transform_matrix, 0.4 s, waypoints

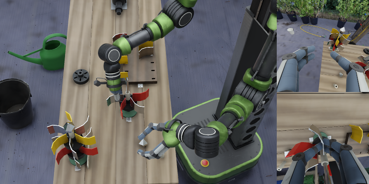R 571 -71 134, -12 -8 -99, -33 -94 12, 0, tips 0 -7 144, 12 7 146, -12 6 146. L 622 303 373, 78 -28 -56, -34 -94 0, 40, tips 0 29 145, 12 -28 147, -12 -28 147. Base. Camera 873 844 1543, -23 -52 -82, -91 41 -1
right matrix: 0.938 -0.326 -0.119 0.571 -0.337 -0.938 -0.083 -0.071 -0.085 0.118 -0.989 0.134; gripper: 0.000; thumb: 0.000 -0.007 0.144; index: 0.012 0.007 0.146; middle: -0.012 0.006 0.146
left matrix: 0.529 -0.339 0.778 0.622 -0.189 -0.941 -0.282 0.303 0.827 0.002 -0.562 0.373; gripper: 0.040; thumb: 0.000 0.029 0.145; index: 0.012 -0.028 0.147; middle: -0.012 -0.028 0.147
base: 0.000 0.000 0.000

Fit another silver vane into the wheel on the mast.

right matrix: 0.981 0.184 -0.062 0.575 0.175 -0.976 -0.130 -0.050 -0.085 0.117 -0.990 0.134; thumb: 0.000 0.018 0.129; index: 0.012 -0.013 0.135; middle: -0.012 -0.016 0.135
left matrix: 0.529 -0.340 0.778 0.622 -0.189 -0.941 -0.282 0.303 0.827 0.002 -0.562 0.373; thumb: 0.000 0.028 0.145
